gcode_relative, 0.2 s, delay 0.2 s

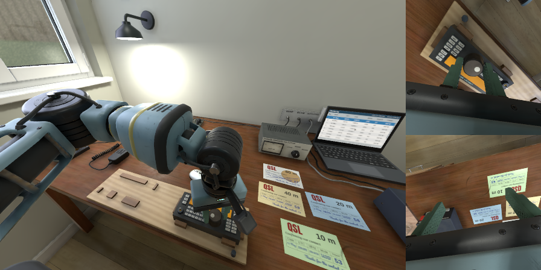R 412 -317 193, 0 0 -100, 0 100 0, 110. L 425 55 80, 1 0 -100, -48 88 0, 38. Base. Camera 241 28 437, 80 26 -53, 31 -95 0

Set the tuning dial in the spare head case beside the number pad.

T2 G91 G1 X-0.2 Y-0.2 Z-4.7 A0.0 B0.0 C0.0 S33.8
